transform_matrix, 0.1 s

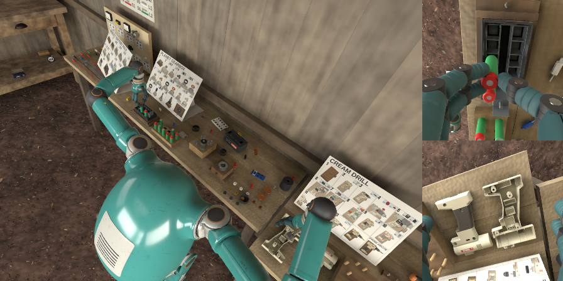R 257 -466 223, 0 0 -100, 27 96 0, 126, tips 0 -75 146, 12 74 147, -12 74 147. L 375 628 106, -2 -5 -100, 100 -1 -2, 8, tips 0 13 146, 12 -11 146, -12 -13 147. Base. Camera -263 -408 1075, 55 41 -73, 68 -72 11
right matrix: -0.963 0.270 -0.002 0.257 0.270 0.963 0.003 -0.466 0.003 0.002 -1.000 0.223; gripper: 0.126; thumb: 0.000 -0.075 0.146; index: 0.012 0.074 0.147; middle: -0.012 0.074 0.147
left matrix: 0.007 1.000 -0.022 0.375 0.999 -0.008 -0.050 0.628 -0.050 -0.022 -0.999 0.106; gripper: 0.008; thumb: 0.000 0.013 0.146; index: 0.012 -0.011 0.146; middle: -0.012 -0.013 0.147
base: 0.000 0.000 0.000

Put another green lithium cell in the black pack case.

left matrix: 0.007 1.000 -0.022 0.374 0.999 -0.008 -0.049 0.628 -0.049 -0.021 -0.999 0.104; gripper: 0.000; thumb: 0.000 0.004 0.142; index: 0.012 -0.005 0.144; middle: -0.012 -0.004 0.144
